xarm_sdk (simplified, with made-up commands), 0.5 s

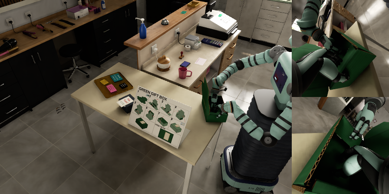R 445 -42 876, 7 -1 -100, 16 99 0, 30, tips 13 18 104, 18 61 105, 3 61 106. L 430 89 923, 31 4 -95, -16 99 -1, 40, tips 12 -13 104, 17 -67 105, 4 -65 105. Base. Camera 728 1325 2113, 14 -74 -65, -99 -16 -2
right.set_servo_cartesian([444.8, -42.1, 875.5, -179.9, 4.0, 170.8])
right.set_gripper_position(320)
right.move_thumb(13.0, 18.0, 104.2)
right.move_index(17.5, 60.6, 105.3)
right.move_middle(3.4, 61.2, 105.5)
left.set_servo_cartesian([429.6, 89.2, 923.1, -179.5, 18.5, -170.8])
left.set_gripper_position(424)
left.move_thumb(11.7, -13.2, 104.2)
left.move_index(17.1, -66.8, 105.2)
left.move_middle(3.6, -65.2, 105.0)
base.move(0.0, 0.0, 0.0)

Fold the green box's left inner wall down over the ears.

right.set_servo_cartesian([444.8, -43.8, 862.8, -178.3, 4.0, 170.9])
right.set_gripper_position(378)
right.move_thumb(13.1, 17.7, 104.2)
right.move_index(18.7, 70.4, 107.2)
right.move_middle(3.4, 61.1, 105.6)
left.set_servo_cartesian([429.3, 94.2, 910.5, -192.9, 22.5, -175.8])
left.set_gripper_position(171)
left.move_thumb(13.5, -29.5, 101.8)
left.move_index(17.2, -55.8, 103.8)
left.move_middle(3.7, -59.6, 104.2)
base.move(0.1, 0.0, 0.0)
